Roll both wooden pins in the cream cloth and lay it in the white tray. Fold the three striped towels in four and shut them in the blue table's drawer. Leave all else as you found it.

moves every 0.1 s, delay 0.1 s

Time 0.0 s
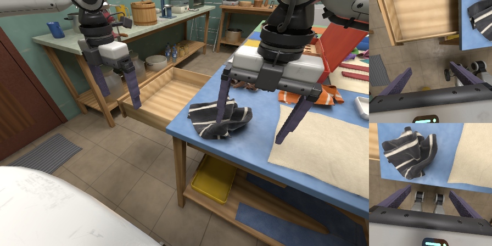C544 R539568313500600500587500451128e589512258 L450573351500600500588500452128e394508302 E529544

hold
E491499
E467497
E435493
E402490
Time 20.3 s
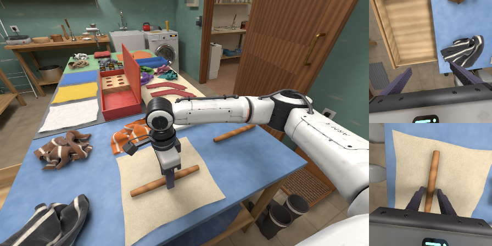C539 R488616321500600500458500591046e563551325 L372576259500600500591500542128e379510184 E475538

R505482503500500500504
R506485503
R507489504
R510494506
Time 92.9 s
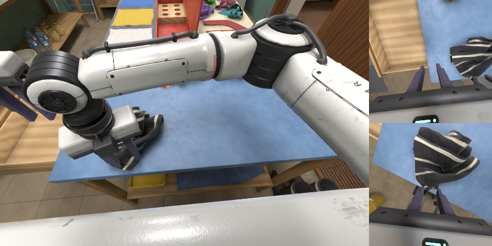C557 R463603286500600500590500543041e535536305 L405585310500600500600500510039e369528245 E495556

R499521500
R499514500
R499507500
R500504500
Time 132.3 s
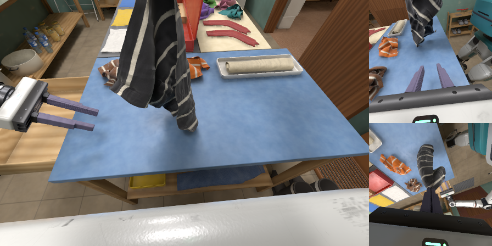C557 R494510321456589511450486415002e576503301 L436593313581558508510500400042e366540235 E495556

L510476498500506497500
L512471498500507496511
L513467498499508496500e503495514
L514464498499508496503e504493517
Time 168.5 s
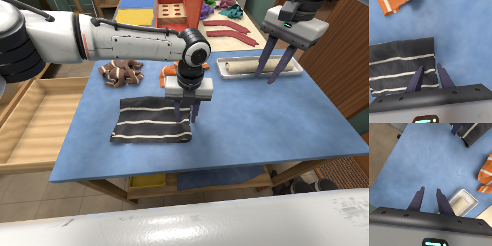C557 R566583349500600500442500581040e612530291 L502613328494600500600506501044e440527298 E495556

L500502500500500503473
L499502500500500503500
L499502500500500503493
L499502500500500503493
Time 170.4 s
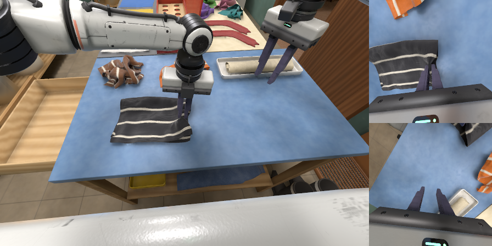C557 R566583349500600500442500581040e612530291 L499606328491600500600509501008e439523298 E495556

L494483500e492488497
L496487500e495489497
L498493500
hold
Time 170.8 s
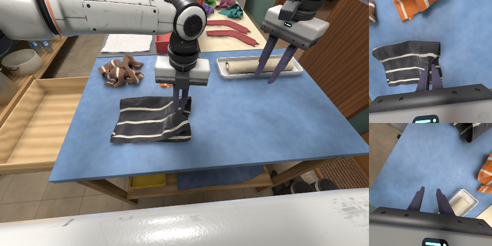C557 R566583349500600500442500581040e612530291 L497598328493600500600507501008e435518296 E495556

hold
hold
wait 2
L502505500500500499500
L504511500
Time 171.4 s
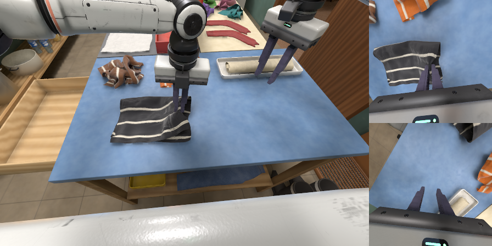C557 R566583349500600500442500581040e612530291 L497599328493600500600507501008e435518296 E495556

L505516500
L506518500
L506518500500500499500
L506517501
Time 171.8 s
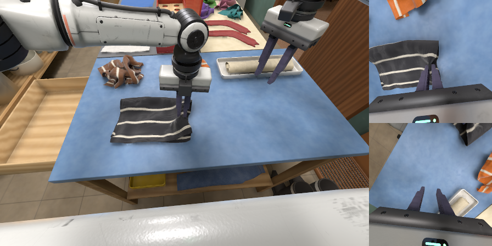C557 R566583349500600500442500581040e612530291 L500607328494600500600506501008e437523297 E495556

L505514500
L504509500500500499503
L502504500
L501501500500500499514
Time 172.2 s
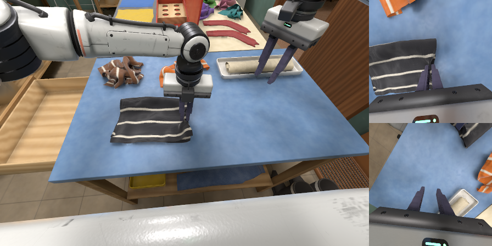C557 R566583349500600500442500581040e612530291 L501611328495600500600505501008e439526298 E495556

L501499500
L501499500500500500526
L500498500
L500496499500500499500
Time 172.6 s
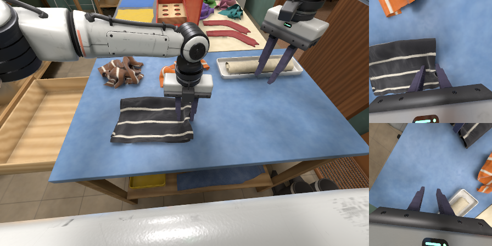C557 R566583349500600500442500581040e612530291 L502611328496600500600504501034e438526298 E495556

L499490500500500498500
L498483500500500497500e491489498
L496480500
L493481500500500498500
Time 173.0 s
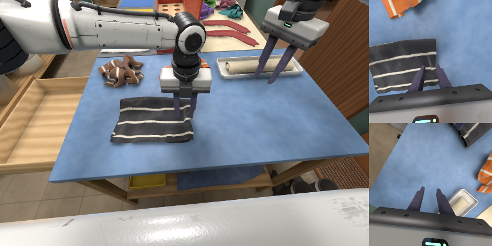C557 R566583349500600500442500581040e612530291 L501604328499600500600501501034e435522297 E495556

L488489500
L482497500
L474500500500499500500
L466500499500499500497
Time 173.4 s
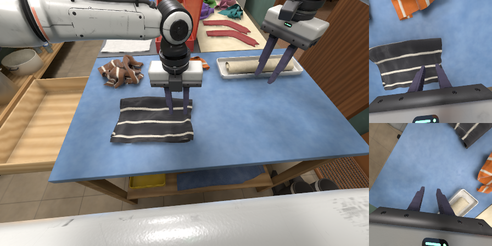C557 R566582349500600500442500581040e612530291 L493601328500600500600500501034e426520295 E495556

L460501499500499500500e468496491
L457501499
L456500499499499501500
L457500499
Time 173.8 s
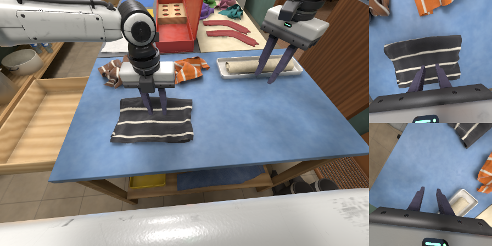C557 R566583349500600500442500581040e612530291 L477601328501600500600499502034e414520292 E495556

L460501499500499501500
L464501500500499500500e475498485
L472500500500499500500
L480501500
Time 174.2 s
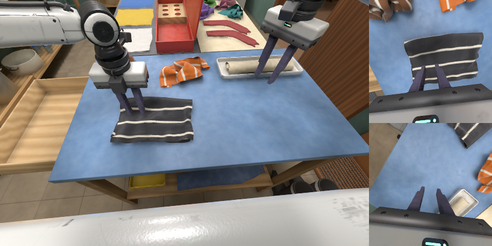C557 R566583349500600500442500581040e612530291 L459602327501600500600499504031e399520283 E495556

L487508501
L493514501
L496518501
L497519501
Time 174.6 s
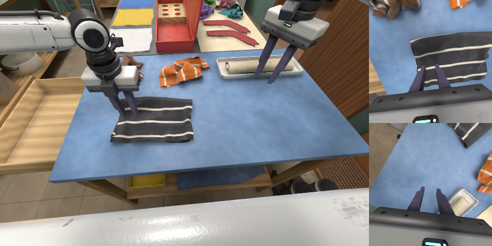C557 R566583349500600500442500581040e612530291 L455606327500600500600500504031e397521282 E495556

L499516500
L500512500
L500508500
L500506500
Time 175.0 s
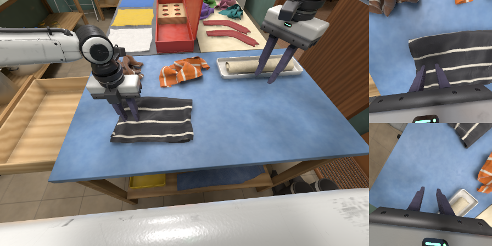C557 R566583349500600500442500581040e612530291 L454612328500600500600500504031e397525283 E495556

L501503500500500500497
hold
L500502500
L500502500500500500508
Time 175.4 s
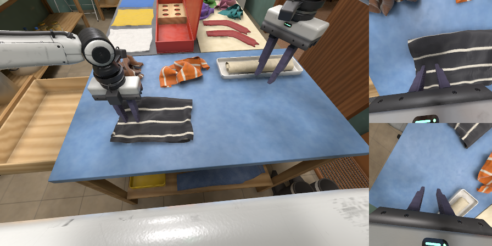C557 R566583349500600500442500581040e612530291 L454613328500600500600500504028e397526283 E495556

hold
hold
L495502499
L489502499
L484502498
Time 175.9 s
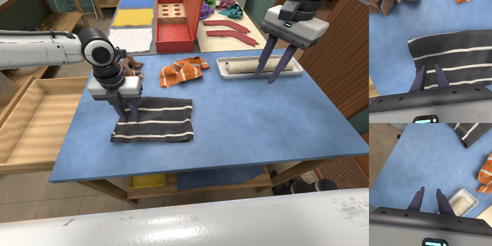C557 R566583349500600500442500581040e612530291 L453613328500600500600500504029e395526282 E495556

L481502498
L479502498e488498490
L478502498e488496489
L479502498e488499489
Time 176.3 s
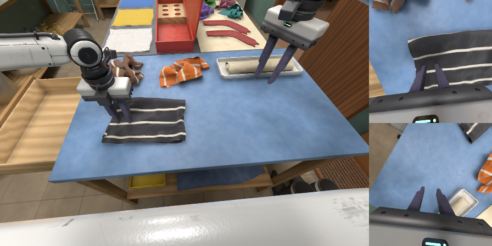C557 R566583349500600500442500581040e612530291 L446613327500600500600500504029e392526279 E495556

L481502498
L484502498
L488502498
L493502499
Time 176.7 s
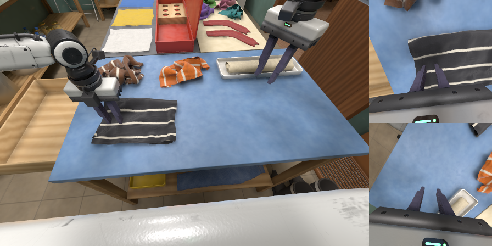C557 R566583349500600500442500581040e612530291 L438613326500600500600500504029e387525275 E495556

hold
hold
L493502499
L486502498
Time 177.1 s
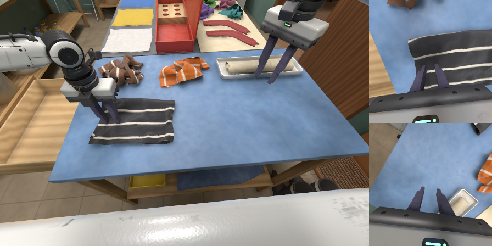C557 R566583349500600500442500581040e612530291 L437613326500600500600500504029e386526274 E495556

L481502498
L479502498
L476502498
L473502497
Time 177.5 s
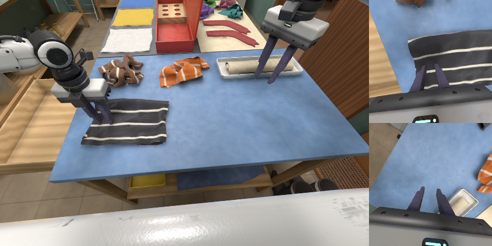C557 R566583349500600500442500581040e612530291 L430613326500600500600500504029e383526270 E495556

L472502497
L471502497
L472502497e490499485
L473502497
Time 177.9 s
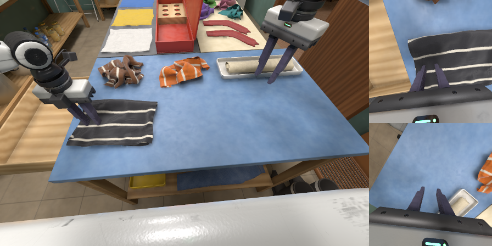C557 R566583349500600500442500581040e612530291 L417613324500600501600500504029e377527262 E495556

L475502497
L478502497
L482502497
L486502498
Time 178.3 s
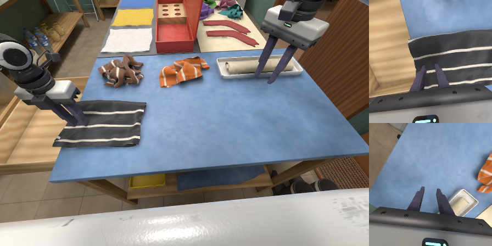C557 R566583349500600500442500581040e612530291 L408613323500600501600500504029e375527259 E495556

L492502499
hold
hold
hold
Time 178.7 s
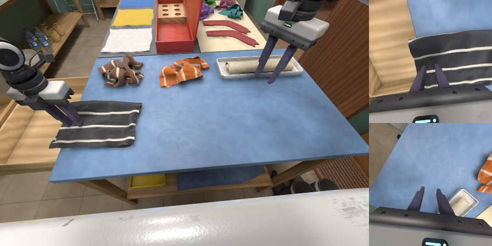C557 R566583349500600500442500581040e612530291 L405613323500600500600500504029e374528257 E495556

L498495499500500498503
L497488499500500497505
L497486500500500496500
L497487500500500494506
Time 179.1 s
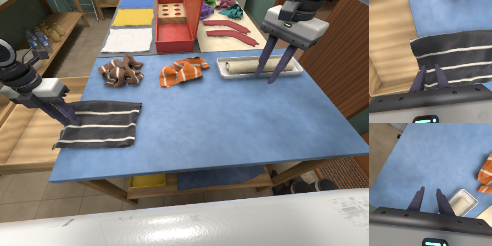C557 R566583349500600500442500581040e612530291 L404609323504600500600496504029e373527255 E495556

L495492500500500493500
L493498500500499492500
L491500500500500490500
L489500500501500489503
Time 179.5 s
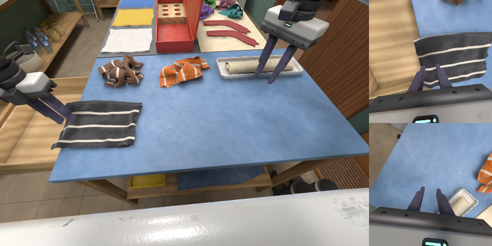C557 R566583349500600500442500581040e612530291 L401607323517599501598483504035e371529250 E495556

L488501499501500487500
L486501499500500486500
L486500500500500485500
L486500500501500484503
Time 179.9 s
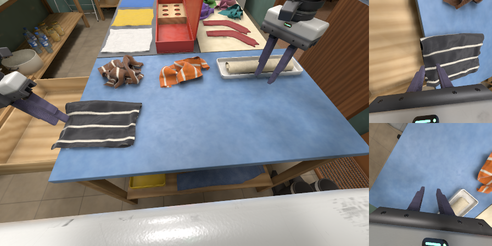C557 R566583349500600500442500581040e612530291 L395607322538593501593462504038e369532247 E495556

L486500499501500484500
L488500500500500485500e503506508
L490500501500500485500e506507512
L492500501501500486503e506509513
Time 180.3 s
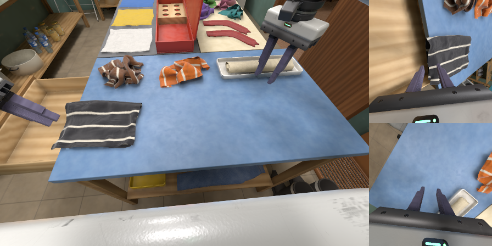C557 R566583349500600500442500581040e612530291 L390607322557582502582443504041e370535249 E495556

R500500500 L494501501501500487500
L497502501501500487500
L501506501501500487500
L502511502500500488500
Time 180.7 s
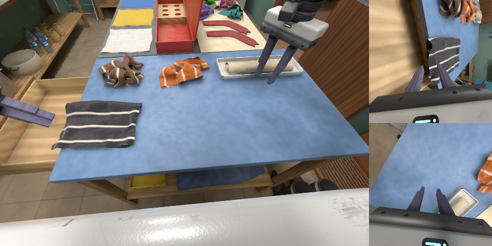C557 R566583349500600500442500581040e612530291 L388609323575567504566425502044e375543258 E495556

L503513502500500490500
L504513501500500493500
L506509500500500496500e510516505
L509504500e493504488
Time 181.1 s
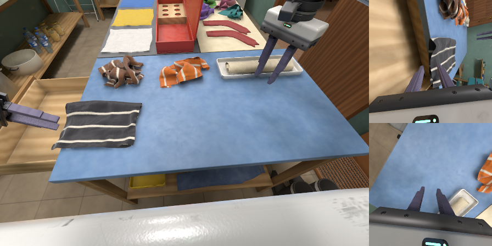C557 R566583349500600500442500581040e612530291 L390613323582557504557418502044e383553267 E495556

L511500500e485497481
L514499501
L514500501
L511500501
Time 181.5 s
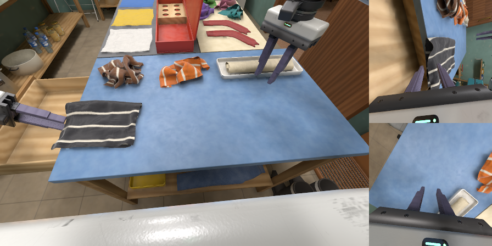C557 R566583349500600500442500581040e612530291 L395613323582557503557418502044e378552261 E495556

L506500501
hold
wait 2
L500500499500500500460
L500500500500500500460
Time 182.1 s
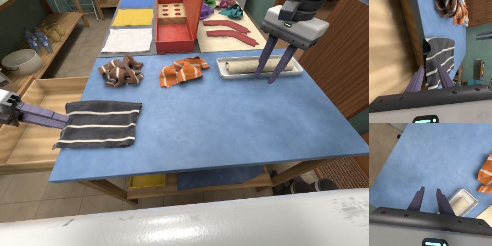C557 R566583349500600500442500581040e612530291 L398613324582557504557418502044e377551259 E495556

L500500500500500500460
L500500500500500500460
L500500500500500500490
L499502500499500501495
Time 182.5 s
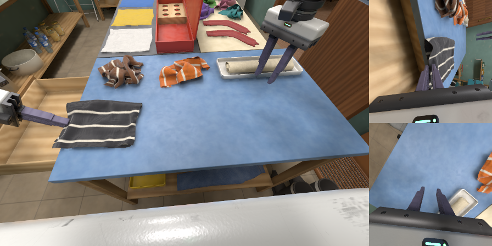C557 R566583349500600500442500581040e612530291 L398612324582557504557418502003e376551259 E495556

hold
L499504499500500501500
hold
hold
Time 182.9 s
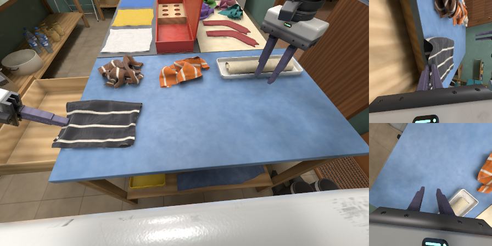C557 R566583349500600500442500581040e612530291 L398613324582557504557418502005e377551259 E495556

hold
hold
hold
hold
L498498500499500504500
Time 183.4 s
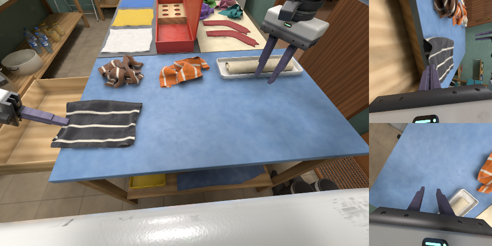C557 R566583349500600500442500581040e612530291 L398613324582557504557418502003e376551259 E495556

L497492500499500507500
L498485499500500509500
L498481499500500510500
L497479500500499511500
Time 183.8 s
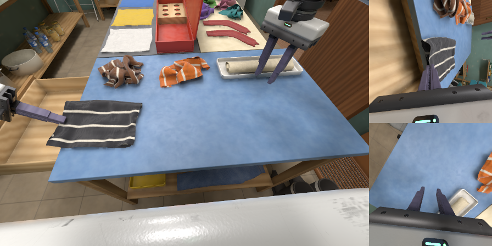C557 R566583349500600500442500581040e612530291 L397607323574567503567426503003e372545253 E495556

L497478500500500511500
L497475500499500511500
L497472500499500511500
L497469500499500511500
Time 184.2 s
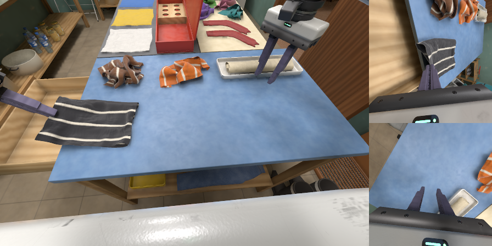C557 R566583349500600500442500581040e612530291 L396598323563578503578437504003e370539249 E495556

L496466500499499512500
L496463500499499513500e500482498
L496462500499500513500e502481503
L496463500499500512500e503484504
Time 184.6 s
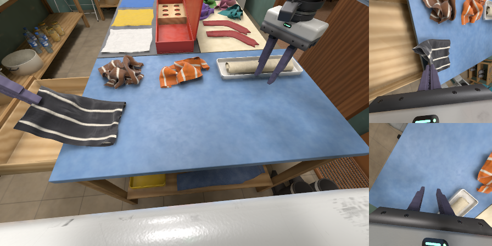C557 R566583349500600500442500581040e612530291 L394582324547588503588453505003e369533247 E495556

L496465500499499512500e504484506
L496468500499499511500
L496472500499499510500
L496478500500499509500
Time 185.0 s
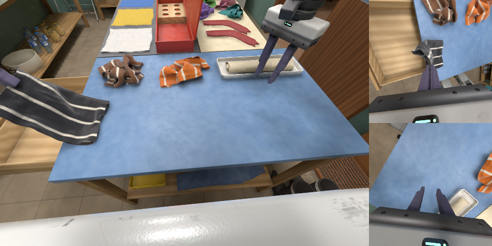C557 R566582349500600500442500581040e612530291 L392566323531595502595469507003e371525250 E495556

L496485500500500509500
L494491500499500508500
L493494500499499507500
L491496500499499507500
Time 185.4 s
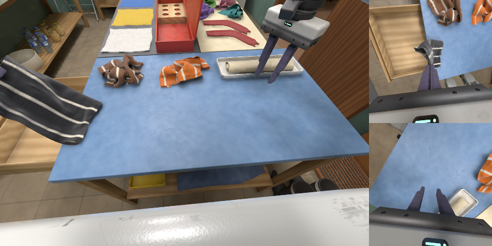C557 R566582349500600500442500581040e612530291 L390560323518598502598482508003e372521252 E495556

L489497500499499506500
L487497499499500505500
L486498499500500505500
L487498500500499505500
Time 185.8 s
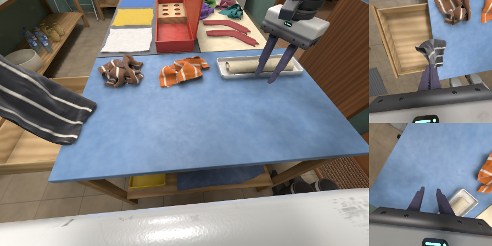C557 R566582349500600500442500581040e612530291 L385559323509600501599491509003e373519253 E495556

L488499499
L490502499500500503500
L490505499
L491509499499500502500
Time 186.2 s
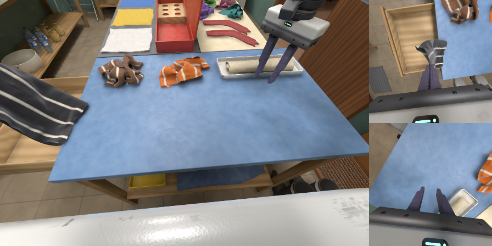C557 R566582349500600500442500581040e612530291 L380559323504600501599496510003e373519253 E495556

L491513499
L491515500500500502500
L491517499
L492518499
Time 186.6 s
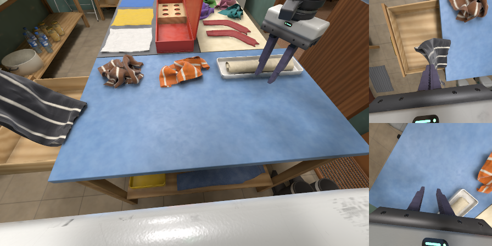C557 R566582349500600500442500581040e612530291 L376565322502600500599498510003e372521252 E495556

L492518500500500501500
L493517499
L494515499500500501500
L495512500
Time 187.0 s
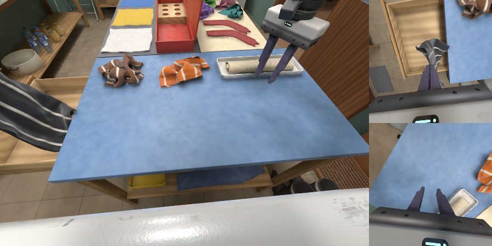C557 R566582349500600500442500581040e612530291 L372574322501600500600499510003e371525249 E495556

L496509500e499498497
L498505499500500501500e499498497
hold
hold
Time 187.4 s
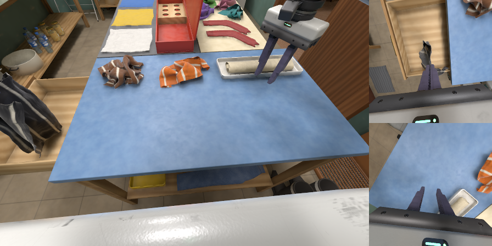C557 R566583349500600500442500581040e612530291 L371577322500600500600500510003e370525249 E495556

hold
hold
hold
hold
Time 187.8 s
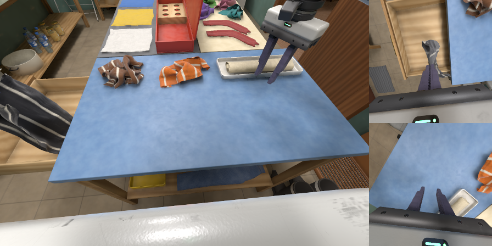C557 R566583349500600500442500581040e612530291 L371576322500600500600500510003e370525249 E495556

hold
hold
hold
hold
